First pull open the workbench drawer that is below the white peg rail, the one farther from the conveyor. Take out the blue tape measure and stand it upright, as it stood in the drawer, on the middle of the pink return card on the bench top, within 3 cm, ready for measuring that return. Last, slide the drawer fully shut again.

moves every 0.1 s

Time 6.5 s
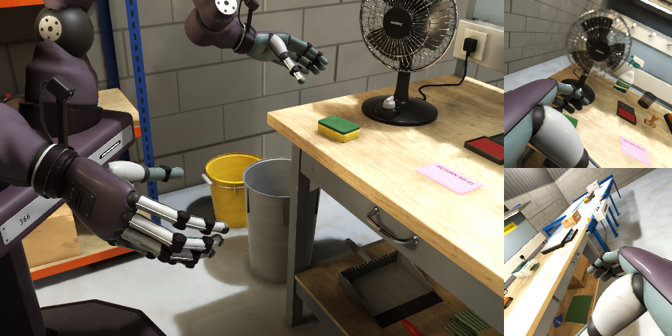C530 R484589378581540544545507411114t515476637i521609641m504609641r487610636l472611618e382490376 L534593515577552463457499410114t515524637i521391641m504391641r487390636l472389618e437490532

R499499500 L499499500
R499502500e500503500 L499502500
R499509500e500510500 L499509500e500510500
R499518501e501518500 L499518501e501518500
R499525501e503524499 L499525501e502524500
R499526501e503526499 L499526501e502526500
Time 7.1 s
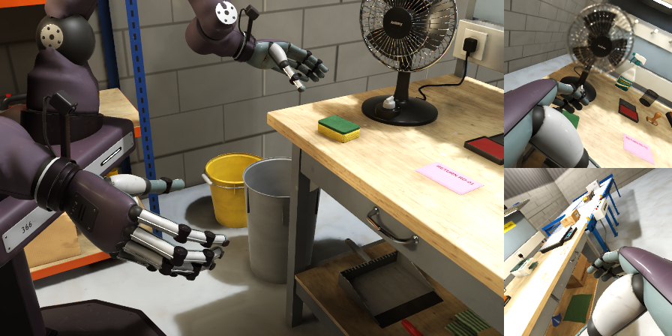C530 R484595378580540544545507411114t515476637i521609641m504609641r487610636l472611618e383496376 L534599515577552463457499410114t515524637i521391641m504391641r487390636l472389618e437496532

R499523500e499525500 L499523500e499525500
R499516500e496519502 L499515500e496519501
hold
hold
R499499500
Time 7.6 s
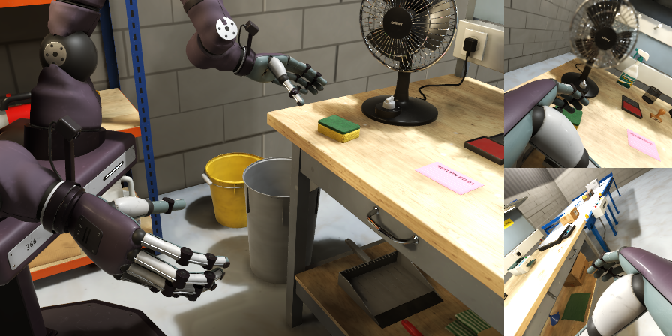C530 R484602378580540544545507411114t515476637i521609641m504609641r487610636l472611618e382503376 L534605515577552463457499410114t515524637i521391641m504391641r487390636l472389618e436503532

hold
hold
hold
R502503504502500500500t500509502i500489500m500489500r500489500l501493503
R506507509504500501500t500511502i500488500m500488500r500488500l501490503
R514515518509500502500t500512501i500489500m500488500r500488500l500490501
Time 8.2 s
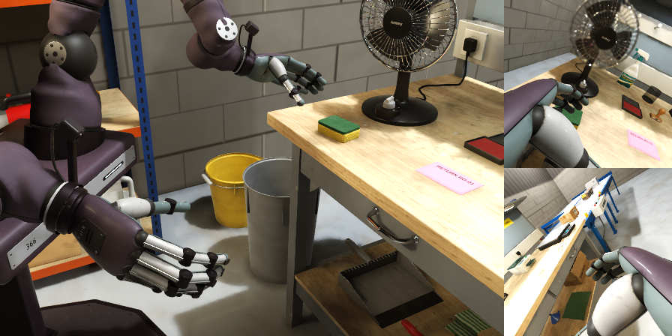C530 R485603379580539545545509411101t515484639i521600641m504600641r487601636l473604621e384503376 L534605515577552463457499410114t515524637i521391641m504391641r487390636l472389618e436503532

R521521525513500502500t500513500i500488500m500488500r500488500l500489499
R528529533518500503500t500513500i500488500m500488500r500488500l500489499
R532533538520500504500t500512500i500488500m500488500r500488500l500488500
R535536541522500504500t500508500i500494500m500493500r500494500l500494500
R535536542522500504500t500510500i500495499m500498499r500495500l500494500
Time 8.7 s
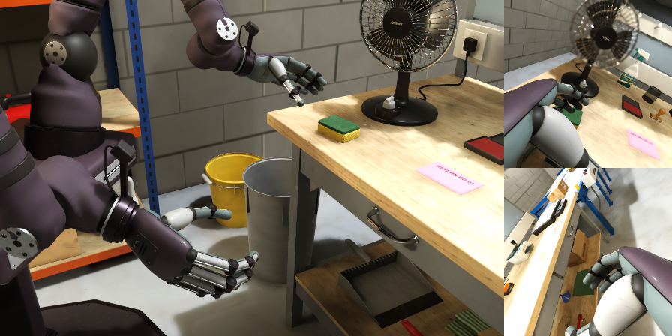C530 R498615394578530554544535417065t515502640i521583641m504583641r488583636l473586621e407511372 L534605515577552463457499410114t515524637i521391641m504391641r487390636l472389618e436503532

R535537542522500504500t500502500i500496500m500496500r500496500l500495500e556534494
R534536542522500505500t500501500i500496500m500495500r500496500
R534537542522499505500t500498500i500499500m500500501
R534536542522499505500t501514499i500492499m500497499
R535537542522500504500t500501500i500499500m500499500
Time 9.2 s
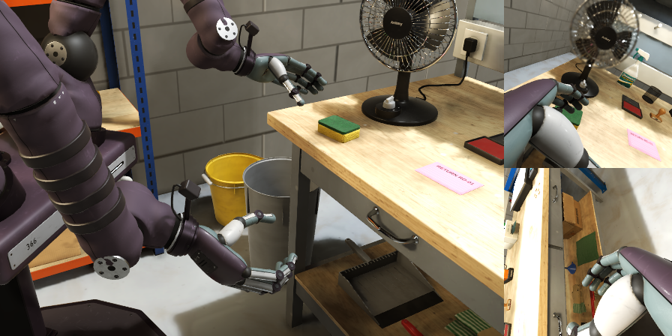C530 R514631413576515563541564435054t515509640i521577640m504579640r488579636l473581621e430528371 L534605515577552463457499410114t515524637i521391641m504391641r487390636l472389618e436503532

R535537542522500504500t500506500i500496500m500496500
R535537542521500505500t499493500i500503500m500500501e536555497
R534536541521500505500i500502500e532558498
R534536542521500505500m500501500e528561498
R534537542522500504500e526564502
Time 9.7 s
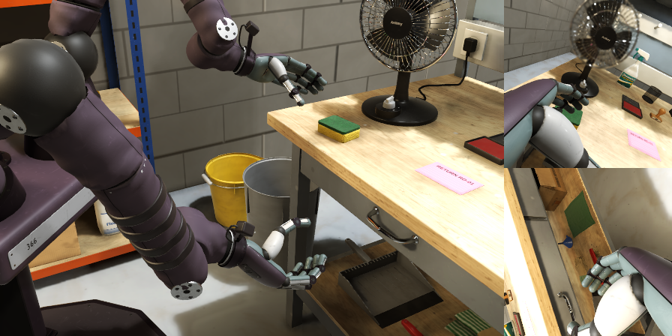C530 R530647433576498565536585461055t515507639i521577640m504577641r488579636l473581621e447553370 L534605515577552463457499410114t515524637i521391641m504391641r487390636l472389618e436503532

R535537542522499504500e522570503
R535537542522499504500e517573505
R535536541521499505500e513575509 Le500501500
R535535540521499505500
R535531536519500504500 L499499500
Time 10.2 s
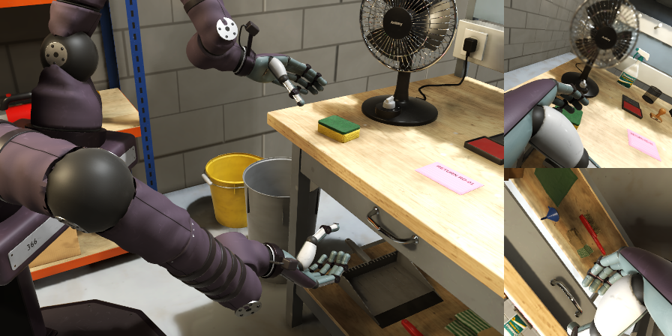C530 R547663452576480562530595494055t515506639i521577640m504577641r488579636l473581621e455586373 L534605515577552463457499410114t515524637i521391641m504391641r487390636l472389618e436503532

R534529530518500504500
R532524523515500503500
R528520515512500503500
R521514510508500502500
R513508507505500502500
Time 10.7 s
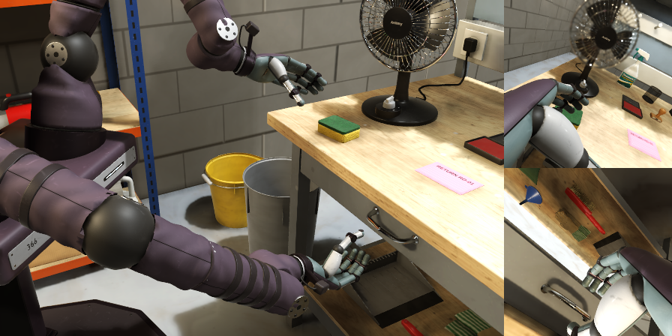C530 R560673462577469556526595516055t515506639i521577640m504577641r488579636l473581621e457607386 L534606515577552463457499410114t515524637i521391641m504391641r487390636l472389618e436503532

R506503503
R502500500
R500499500
hold
hold
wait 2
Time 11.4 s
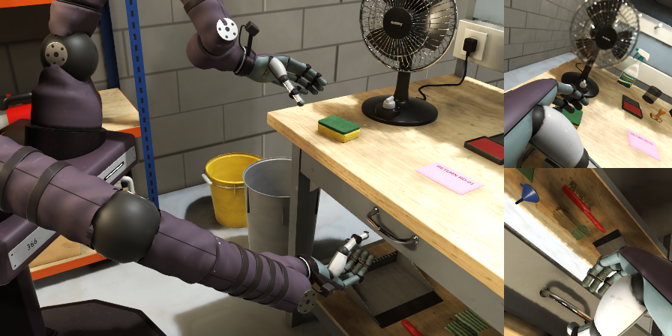C530 R562674463577469556525595518055t515506639i521577640m504577641r488579636l473581621e458607389 L534606515577552463457499410114t515524637i521391641m504391641r487390636l472389618e436503532

R498498499
hold
hold
hold
R502498504t500504500i500496500m500495500r500495500l500495500
R507497509
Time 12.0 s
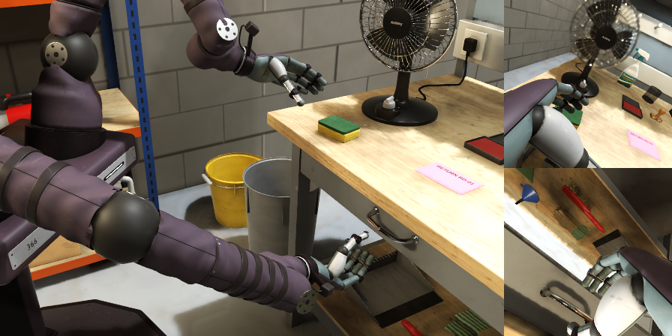C530 R562674463577469556525595518054t515507639i521576640m504576641r488577636l473580621e458607389 L534606515577552463457499410114t515524637i521391641m504391641r487390636l472389618e436503532

R515496517500499500500i500496500m500495500r500495500l500495500
R522496522t500502500i500496500m500495500r500495500l500495500
R525494525500499499500t500502500i500496500m500495500r500495500l500495500
R524494524500499500500t500502500i500496500m500495500r500495500l500495500
R520493519t500503500i500496500m500495500r500495500l500495500
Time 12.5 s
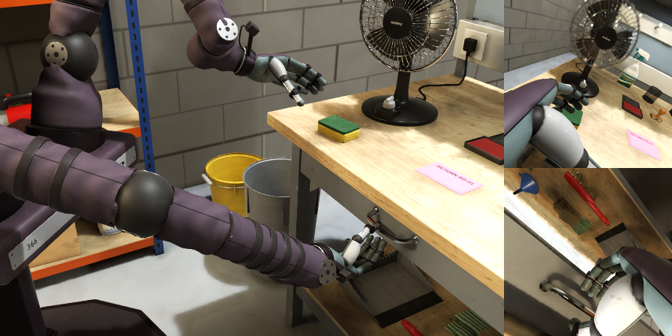C530 R572673473576469557525595518041t515512639i521569640m504567641r488569636l473571621e461607405 L534606515577552463457499410114t515524637i521391641m504391641r487390636l472389618e436503532

R516493514t500504500i500496500m500495500r500495500l500495500
R510494508501500500500t500505500i500496500m500495500r500495500l500495500
R505496505t500505500i500496500m500495500r500495500l500495500
R502497502t500504500i500496500m500495500r500495500l500495500
Rt500504500i500496500m500495500r500495500l500495500
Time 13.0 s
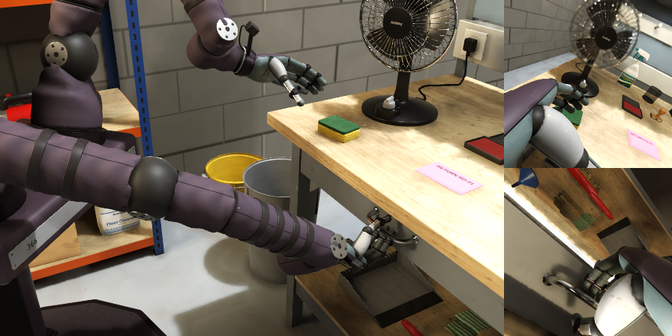C530 R577671477576468557525595519027t515519639i521562640m504559641r488560636l473563621e461607415 L534606515577552463457499410114t515524637i521391641m504391641r487390636l472389618e436503532

R500498500t500504500i500496500m500495500r500495500l500495500
Rt500505500i500496500m500495500r500495500l500495500
Rt500505500i500496500m500495500r500495500l500495500
Rt500505500i500496500m500495499r500495500l500495500
R494499497t500505500i500496500m500495499r500495500l500495500
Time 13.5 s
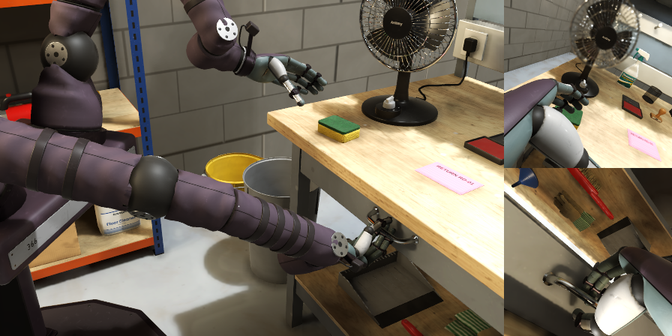C530 R577671477576469557525595519012t515526639i521556640m504551641r488552636l473555621e461607415 L534606515577552463457499410114t515524637i521391641m504391641r487390636l472389618e436503532

R488499494t500505500i500496500m500495500r500495500l500495500
R476499487t500505500i500496500r500496500l500496500
R464499482t500505500i500496500r500498498
R450500475t500505500i500496500
R439500470t500505500i500500499e479502422
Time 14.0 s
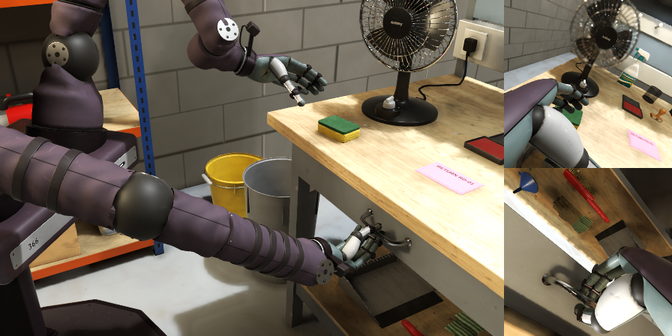C530 R568671472577469556525595519002t516534640i521551641m504550643r486557640l473549621e460607397 L535606515577552462457499410114t515524637i521391641m504391641r487390636l472389618e436503532

R434499467t499505500
R434498467t500506498i499495499m500495497r502493497
R436498467t502519492i499487495m500491495r502491496l500496500
R436499467500499499500t504531485i498481492m501487493r502490495
R435499467t504533484i498482491m501487493r502489495
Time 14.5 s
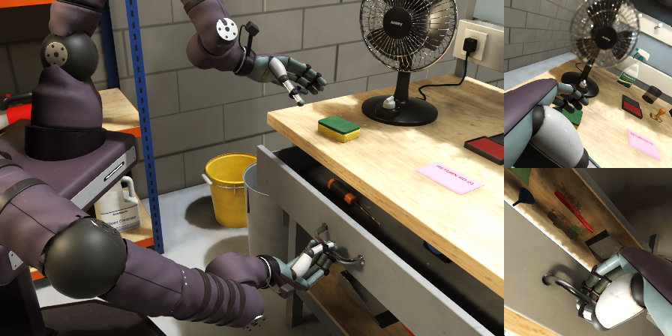C530 R540671458576469557525595518000t515540638i521547639m504546641r487556638l473546621e448606368 L534606515577552462457499410114t515524637i521391641m504391641r487390636l472389618e436503532

R435500466i497483491
R435501466m500489494
R436502466t504530485i492484492m501489494r501490495
R438502467m501489495
R441502469
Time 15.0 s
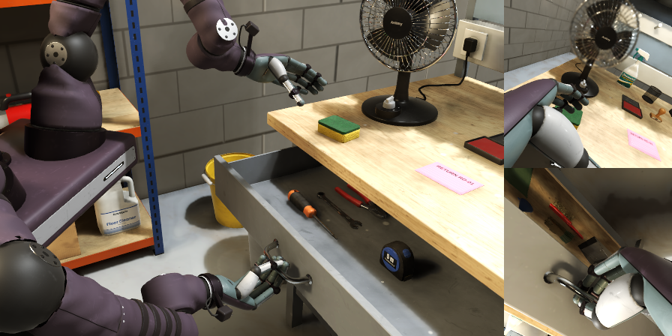C530 R516670445576469557525595518000t515543637i525544639m505542640r487554638l473544620e435601351 L534606515577552462457499410114t515524637i521391641m504391641r487390636l472389618e436503532

R449503473
R459503479t505529486i495484491
R472503486m501490494
R482503491t506530485i496483491r502492496
R489503495i498482490
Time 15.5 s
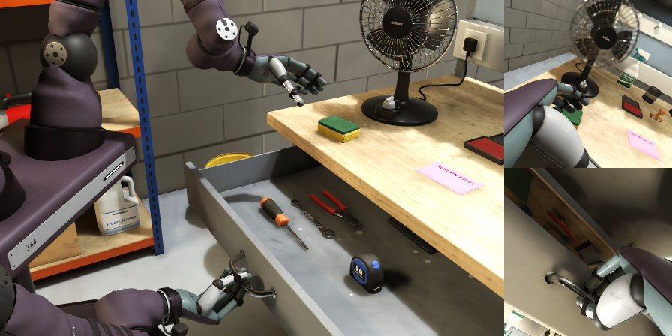C530 R498670436576468557526595518000t512543637i520544640m502541640r487554637l473544620e426598343 L534605515577552463457499410114t515524637i521391641m504391641r487390636l472389618e436503532

Rt507530485
hold
hold
L500501495501501500500t500495502i500506500m500506500r500506500l501504502
Rr501493497 L503503489503502501500t500489502i500512500m500512500r500512500l501510503
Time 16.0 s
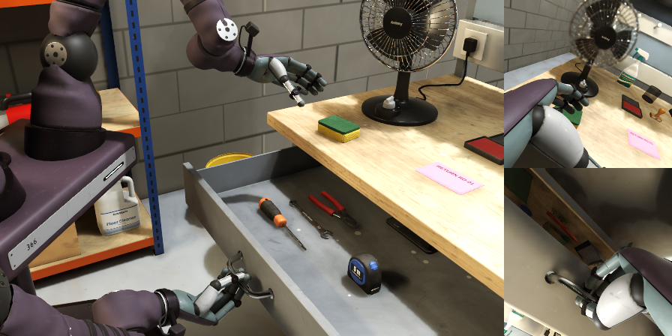C530 R497670435576468557526595519000t512543637i521543640m502541640r487554637l473544620e426598343 L535606514576552462456500410112t515521639i521395641m504395640r488394636l472392620e436503532

L507508477506505502500t500489502i500512500m500512500r500512500l500510502
L511512467509507503500t500492501i500499500m499500500r500506500l500505500
L515517455512510504500t500489502i500505501m500503500r500505500l500505499
L518519448515511504500t500497500i500505500m500505500r500504500
L517522445516512504500i500504500m500505500l500503500
